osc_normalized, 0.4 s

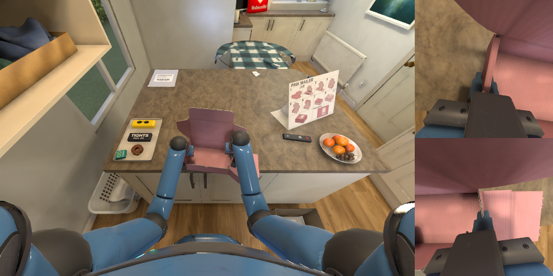R 545 -134 967, 28 0 -96, 0 -100 0, 2. L 565 113 938, 37 -5 -93, -12 -99 0, 13. Base. Head 0 52. Camera 105 0 1663, 62 0 -78, 0 -100 0

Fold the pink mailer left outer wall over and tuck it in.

[0.000, 0.000, 0.000, 0.000, 0.000, 0.000, 1.00, 0.045, 0.000, -0.077, -0.017, -0.144, -0.031, 0.79, 0.000, 0.000, 0.000, 0.000, 0.000]
